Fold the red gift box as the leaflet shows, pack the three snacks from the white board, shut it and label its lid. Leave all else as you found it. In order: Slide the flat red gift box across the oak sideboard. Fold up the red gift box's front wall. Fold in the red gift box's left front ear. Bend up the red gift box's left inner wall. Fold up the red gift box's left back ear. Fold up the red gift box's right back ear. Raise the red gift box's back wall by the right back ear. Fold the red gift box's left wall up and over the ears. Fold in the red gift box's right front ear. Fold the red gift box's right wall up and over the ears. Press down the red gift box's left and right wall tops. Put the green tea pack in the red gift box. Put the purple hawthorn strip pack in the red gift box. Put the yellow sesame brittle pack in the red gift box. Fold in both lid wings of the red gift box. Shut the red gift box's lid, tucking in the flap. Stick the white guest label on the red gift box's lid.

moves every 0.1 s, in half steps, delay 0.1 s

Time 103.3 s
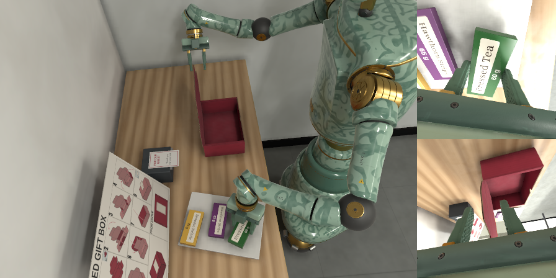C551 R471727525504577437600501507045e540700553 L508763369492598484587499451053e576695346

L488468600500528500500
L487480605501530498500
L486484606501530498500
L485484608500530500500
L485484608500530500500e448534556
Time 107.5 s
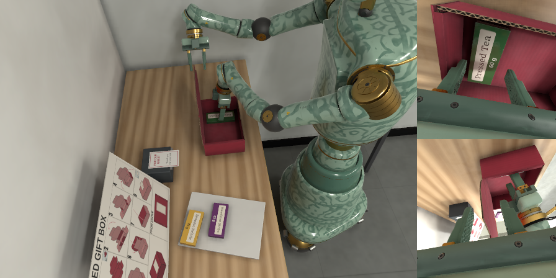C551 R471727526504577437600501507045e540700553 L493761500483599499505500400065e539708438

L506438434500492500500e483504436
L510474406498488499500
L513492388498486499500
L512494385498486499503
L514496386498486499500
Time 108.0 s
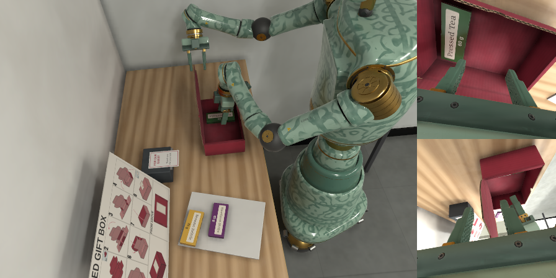C551 R471727526504577437600500507045e540700553 L495750479483598497514500401071e536710419

L513496388498484499500
L512496385498484499500
L512496385498486499503
L512498385500484500500e533498404
L511498387500480500500e538496412
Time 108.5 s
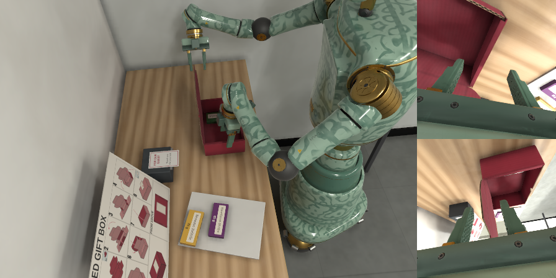C551 R471727526504577437600500507045e540700553 L498749450483598495526499404074e540711393

L502502386498468499500e536490421
L492504386499456497500e531484432
L484508388499448497500
L478508389500444500500
L480508390499442502500
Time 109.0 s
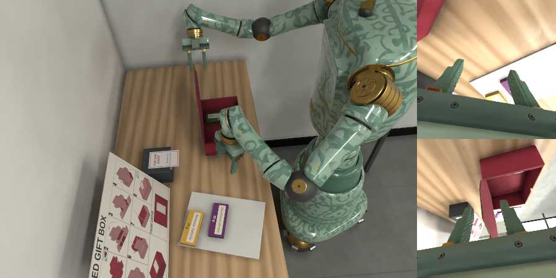C551 R471727526504577437600500507045e540700553 L496750420487599490559499419074e549708373

L482508391499442502500
L480508390500440500500e521486468
L480508390500440500500
L480508390500442500500
L483506400499446502500
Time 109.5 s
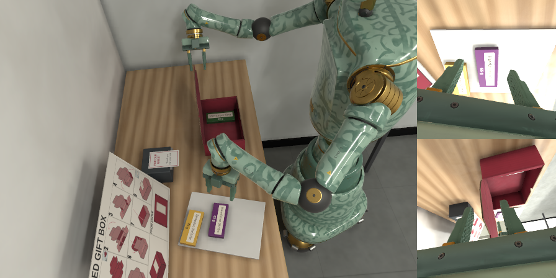C551 R471727526504577437600501507045e540700553 L490753391495599484592499462074e555704363

L489502437499466502500
L497500476
hold
hold
hold
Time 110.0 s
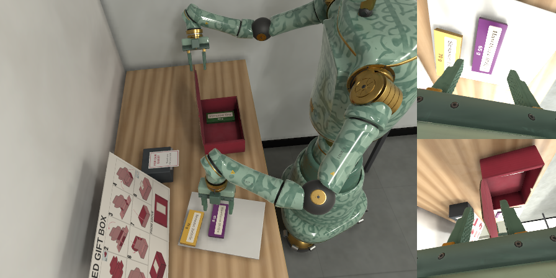C551 R471727526504577437600500507045e540700553 L488754380498599483598499481074e556701360

L502500501
L501500503
L501500503
hold
hold
L498534499500498500497
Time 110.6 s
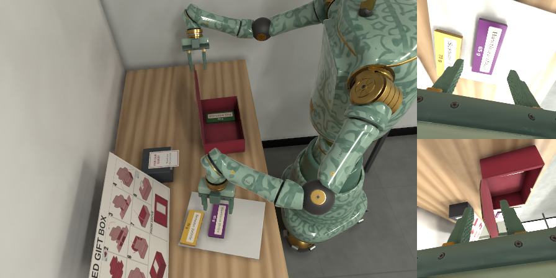C551 R471727526504577437600501507045e540700553 L488754380497599483598499481074e556702360

L496566495499498502500
L498568496499498502500
L498550499
R502498501 L501536498
L501526496
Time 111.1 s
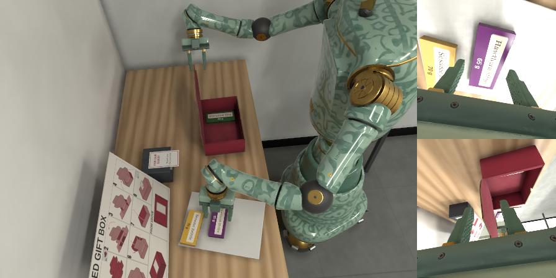C551 R471727525504577437600501507045e540700553 L488767380497598483598499483071e557707363

L499516497
L500508500500500500497
hold
L501500503500500500497
L501500503
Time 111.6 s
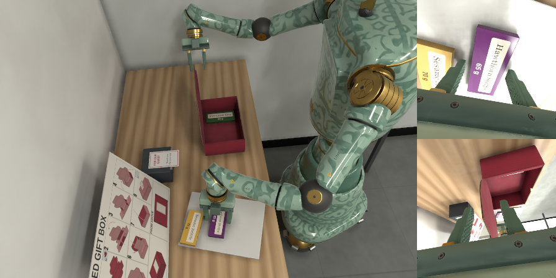C551 R471727526504577437600501507045e540700554 L487770379497598483598500483065e557708365

L501500503500500500497
hold
L502500501500500500497
L500500500
L500500500500500500497
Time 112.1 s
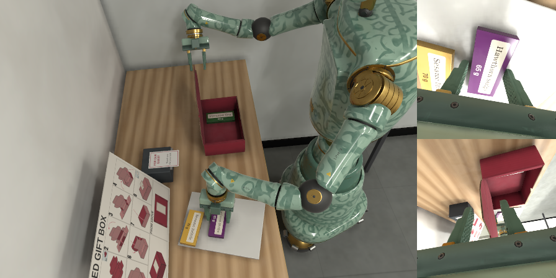C551 R471727526504577437600501507045e540700554 L487771380498598483598499483059e557708365

hold
L502498501500500500497
hold
L501500498500500500497
hold
hold
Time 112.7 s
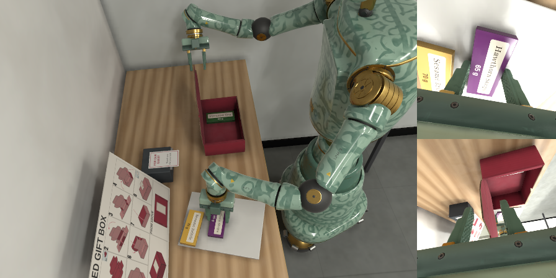C551 R471727526504577437600501507045e540700554 L487771380498598483598499483053e557708365

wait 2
L502456504
L504418512500504500500
L509418540499518502500
L517442572500532500500
L522464592500540500500
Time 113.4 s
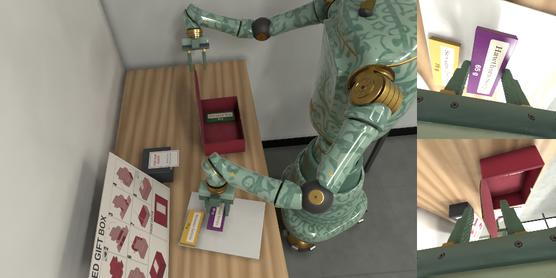C551 R471727526504577437600500507045e540700553 L488761381497598483598500480052e556704362

L524476601500542500500
L525482603501544498500
L526482604501544498500e479516534
L525480603500544500500e476516539
L525482603500544500500e472512541
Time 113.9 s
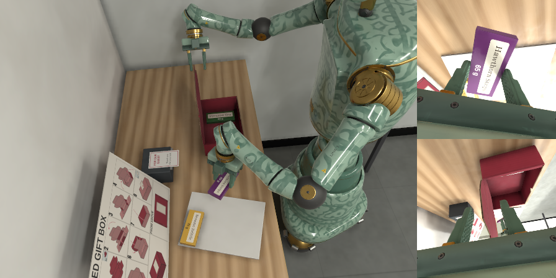C551 R471727526504577437600500507045e540700553 L494752409490598486582500442052e552706367

L522482604500544500500e469510546
L519486604501542498500e468510555
L507492604501538498500e467512567
L496496606500534500500e468512577
L491500607500532500500e469512585
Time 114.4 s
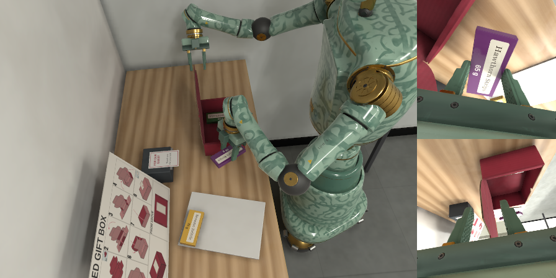C551 R471727526504577437600501507045e540700553 L499748436485598490554500416052e544709381

L487502605500530500500e474510586
L487504605500532500500e479508589
L486502604502532501500e483506590
L485500605502530501500
L487506602502528501500
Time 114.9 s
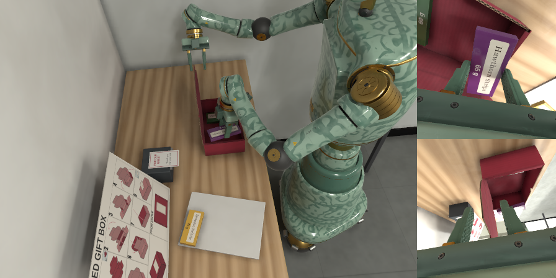C551 R471727526504577437600501507045e540700553 L496749464484598495527499404052e538711404

L490530587502526501500
L493558565502520501500
L495584533
L499594509
L499574497502500501500
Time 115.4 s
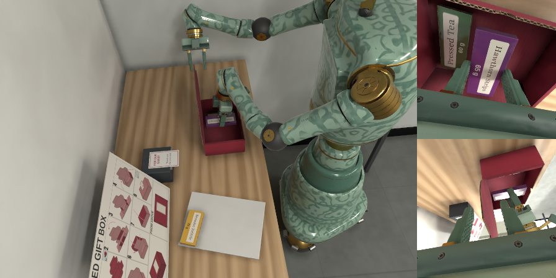C551 R471727526504577437600501507045e540700554 L493760484483599498508499400052e538713422

L499546497
L499522502
L501512506
L501506506500500500500
L502504504500500500506
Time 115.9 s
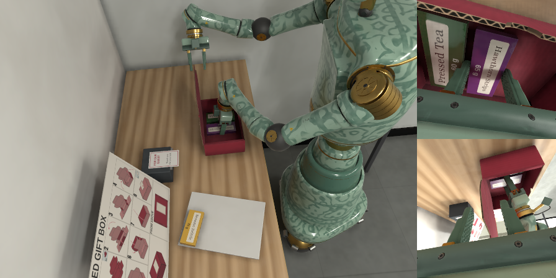C551 R471727526504577437600501507045e540700554 L493772485482598499507500400053e541716424

hold
L502504501
hold
hold
hold
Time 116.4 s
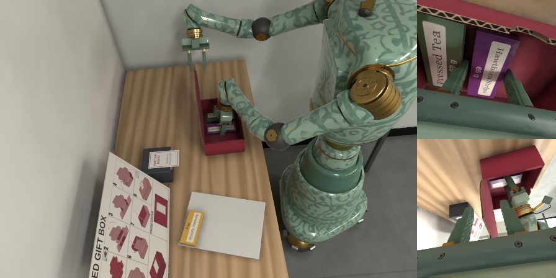C551 R471727526504577437600500507045e540700554 L493772486483598498507500400059e541716425

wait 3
L501498498
hold
L501498498
hold
hold
L500454500
L501410498
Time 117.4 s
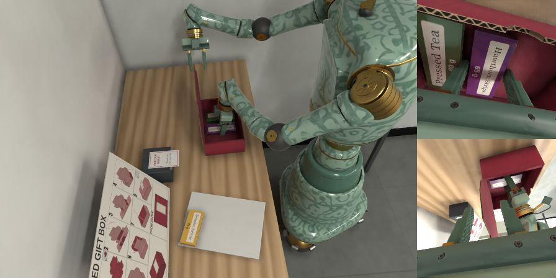C551 R471727526504577437600500507045e540700554 L493772485483598498507500400059e541716424

L502392487500498500500
L504402469500494500504
L509436436500488500500e487488441
L513470405498484499507e498498414
L516490390498482499500e510506403
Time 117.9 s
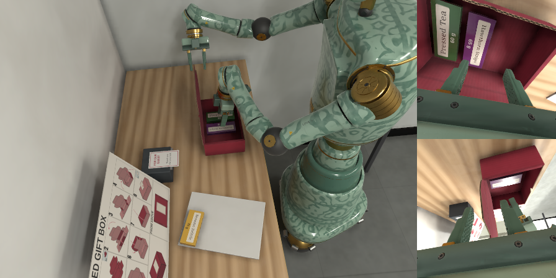C551 R471727526504577436600500507045e540700553 L494750476482598498513500401059e537712417

L515494387498482499509e517504403
L515494387498480499500e523500402
L515496387498480499500
L508496387500478500500
L500498389500474500503
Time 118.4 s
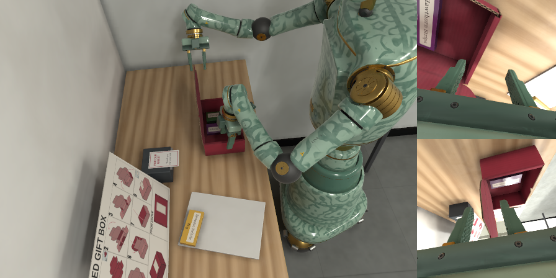C551 R471727526504577437600500507045e540700553 L498748450483598495528500404068e542713391

L479502392498466499500e525488437
L461506397499460497500e519490457
L452506400500458500500e511488469
L449504403500458500500e507486476
L450506402500458500500
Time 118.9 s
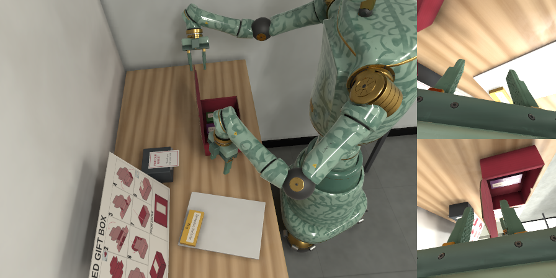C551 R471727526504577437600501507045e540700554 L490750419486598490559500419071e548709376

L449506400499458502503
L448506402499458502500
L449504403499458502500
L449504403499458502500
L449504403499456502500
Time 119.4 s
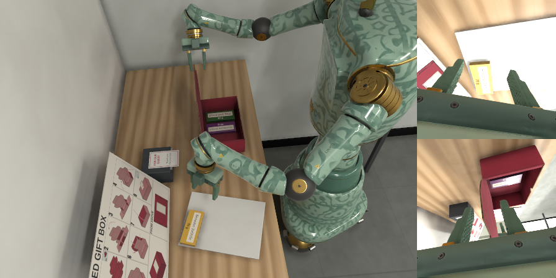C551 R471727526504577437600501507045e540700553 L476752394491599485585500448074e547705372

L448506405500456500500
L451506412499460502500
L470502444499476502500
L490498479
hold
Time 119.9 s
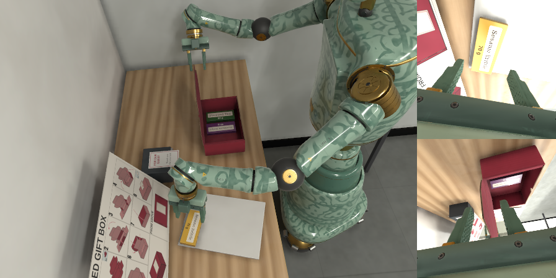C551 R471727526504577437600500507045e540700553 L465753374497599484597499477074e539699377

hold
hold
hold
L501500503
hold
L499500502
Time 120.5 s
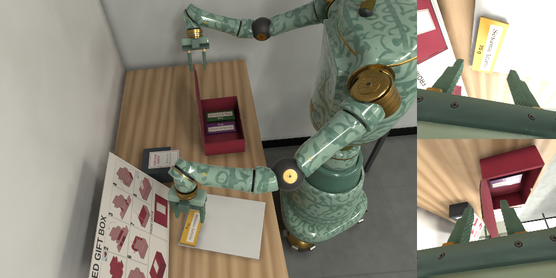C551 R471727526504577437600501507045e540700553 L465753374496599483597500476074e539698377

hold
hold
L502498501
L500518500
L497554501
L496570499
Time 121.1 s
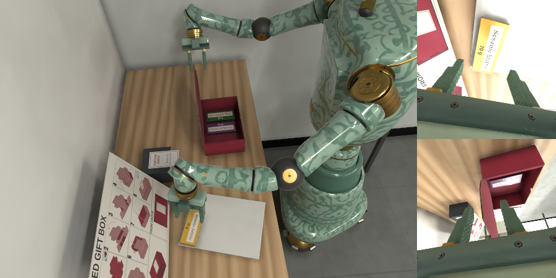C551 R471727526504577437600501507045e540700553 L465753374496599483597500476074e539699378

L498558499
L501542498499502502500
L501530496
L499522497
L498512499
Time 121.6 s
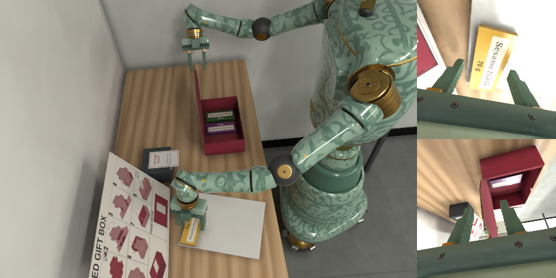C551 R471727526504577437600501507045e540700553 L464769373496598483597500476074e538701383

L500504500500500500497
L502500501500500500496
L502500504500500500497
hold
L502500501500500500497
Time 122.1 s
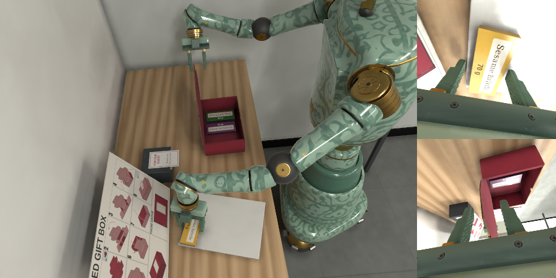C551 R471727526504577437600501507045e540700553 L464771374496598483597500476068e537701384

hold
L502498501500500500497
hold
L500500500500500500497
hold
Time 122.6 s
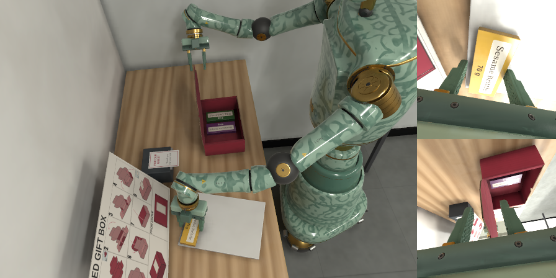C551 R471727526504577437600500507045e540700553 L464771374496598483597500476062e537701384

L500498500500500500497
hold
L502498501500500500497
hold
L501500498500500500497
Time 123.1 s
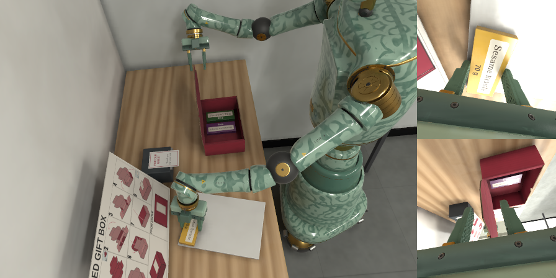C551 R471727526504577437600501507045e540700553 L464771374496598483597499476053e537701385

hold
hold
L504454505
L508414513500504500500
L526416539499516502500
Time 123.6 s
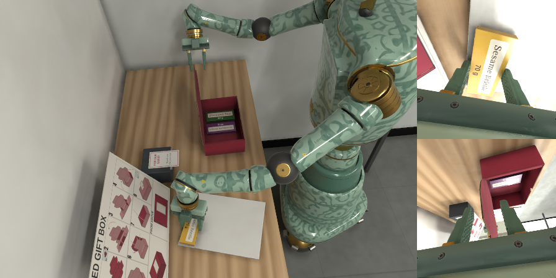C551 R471727526504577437600500507045e540700553 L464768374496598483597499476053e538701383

L546446572500526500500
L555470590501532498500e537524470
L558480597501536498500
L561484596501536498500
L561484599501536498500
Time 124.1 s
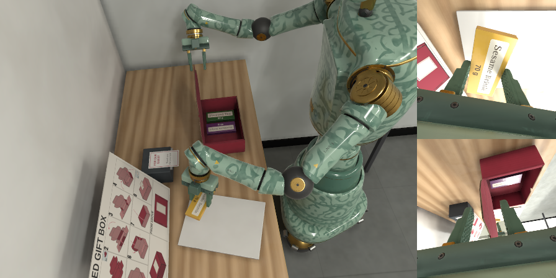C551 R471727526504577437600500507045e540700554 L475754392492598484589500454052e547706374

L561486599499536497500
L560486601499536497500
L561486599501536498500
L558484600500536500500
L552486602500538500500
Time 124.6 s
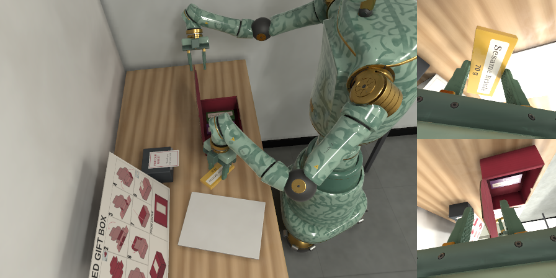C551 R471727526504577437600500507045e540700554 L490750417487598487570500428052e549709374

L541490607501540498500e479514549
L519496612501542498500e475520570
L498502614501546498500e472518585
L486502614501546498500e475514591
L482506613500546500500
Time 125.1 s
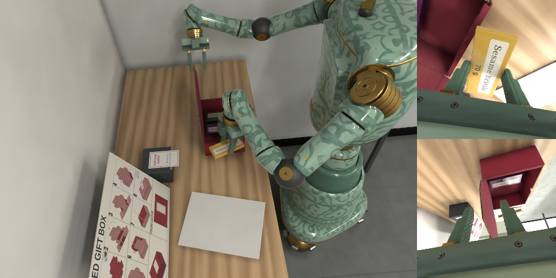C551 R471727526504577437600500507045e540700554 L498749445484598493539499408052e543713389

L485528598500540500500
L489554577502532501500
L495584543502520501500
L498596513
L500580500
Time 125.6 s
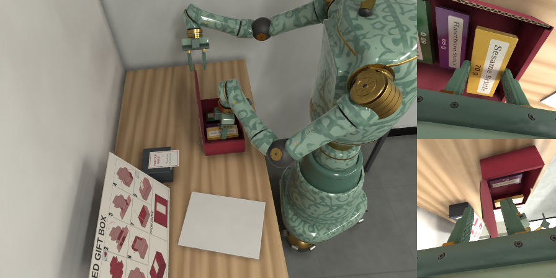C551 R471727526504577437600500507045e540700553 L494759468483599498508499400052e542717408

L499546497
L499522497
L501510498
L501506498
L501506498500500500506
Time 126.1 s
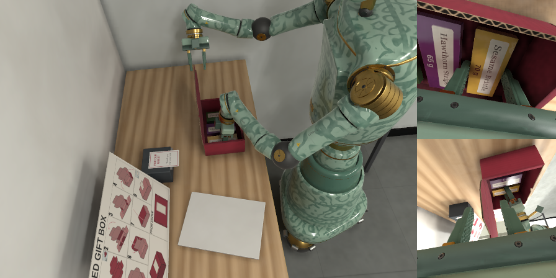C551 R471727526504577437600501507045e540700553 L494771468483598499507500400053e545721409

hold
hold
L500498500
hold
hold
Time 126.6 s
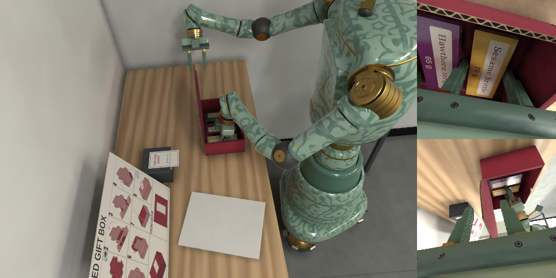C551 R471727526504577437600500507045e540700553 L494772468483599499507500400059e546721409

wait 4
L503500499
hold
hold
L501498498
hold
L500476500
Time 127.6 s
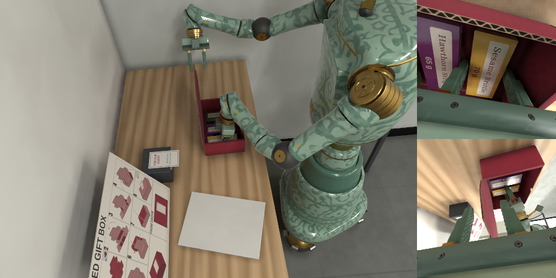C551 R471727526504577437600501507045e540700553 L494772468483598499507500400059e546721409

L500434500
R499498502 L499404497501504503500
L499398490502512504500
R499498502 L495412479506526506497
L491436470509542511500
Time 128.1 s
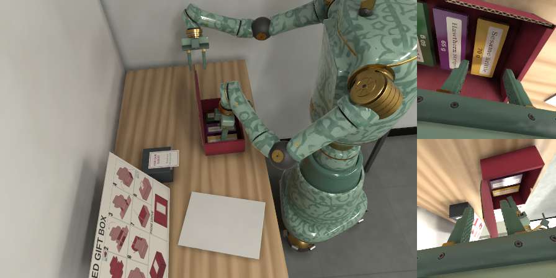C551 R471727526504577437600500507045e540699553 L494755467481598500503501400059e542717406

L491456463513552513500
R502498501 L491468460512554515500
R501498503498500499500 L491472460513554516497
L492472461513554516500
R499498502 L492472461513554516500
